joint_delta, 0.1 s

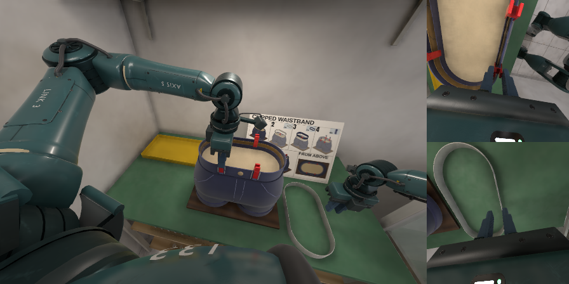R joints 93 40 -123 84 -84 60 -150, 506 -257 98, 0 0 -100, 21 -98 0, 20. L joints 112 40 -105 118 -75 83 -3, 381 134 297, 0 1 -100, -98 -21 0, 19. Torso joints 415. Base. Head 25 40. Camera 106 36 613, 69 32 -64, 42 -91 0

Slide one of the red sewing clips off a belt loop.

L499500499500499499500481 B500500500 E499500
